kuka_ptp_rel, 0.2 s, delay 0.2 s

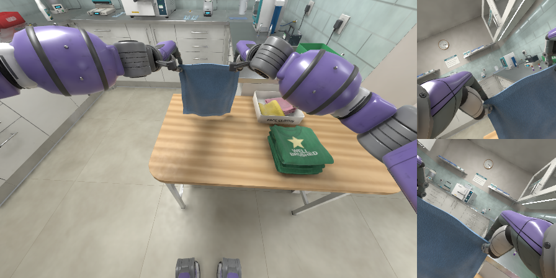R joints 94 37 -65 96 19 -56 62, 696 -103 1067, 54 12 -83, 84 5 54, 0, tips 14 40 123, 16 57 125, 7 45 63, -10 43 56. L joints 122 42 -105 94 22 -35 92, 697 105 1067, 51 -26 -82, -84 7 -54, 0, tips 15 -40 123, 16 -56 124, 6 -45 63, -10 -43 56. Torso joints 434. Base. Head 0 52. Camera 160 0 1310, 62 0 -78, 0 -100 0

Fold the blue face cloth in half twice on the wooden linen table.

R: PTP_REL {A1 -2.40, A2 0.82, A3 0.04, A4 1.99, A5 -2.44, A6 -0.12, A7 1.56}
L: PTP_REL {A1 -2.24, A2 0.96, A3 0.54, A4 2.00, A5 -3.42, A6 -1.18, A7 1.90}
